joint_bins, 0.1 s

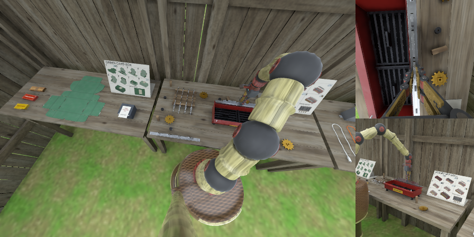R joints 43 26 29 80 0 45 67, 494 -434 137, 0 0 -100, 94 -35 0, 6. Torso joints 266. Base. Camera 42 173 919, 46 -8 -88, -18 -98 0

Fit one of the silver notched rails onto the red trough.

128 128 128 128 128 127 128 0 128 128 128 128
